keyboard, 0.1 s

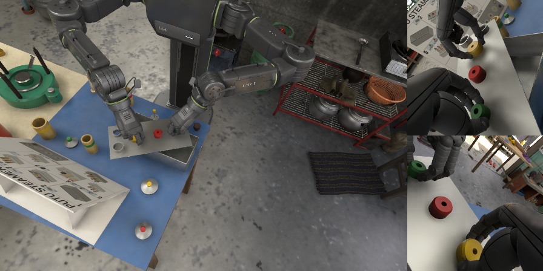R -130 669 392, 0 100 0, 58 0 -81, 27, tips 12 17 104, 20 55 105, 6 58 105, -9 36 47, -19 35 43. L 5 669 430, 0 100 0, 82 0 58, 15, tips 13 -27 103, 20 -55 105, 4 -55 104, -9 -36 47, -18 -35 42. Base. Camera 805, 12 84 52, 99 -14 0

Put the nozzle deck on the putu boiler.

R> d1 f1 w4 e2 x15 L> d3 f1 s2 e2 x15
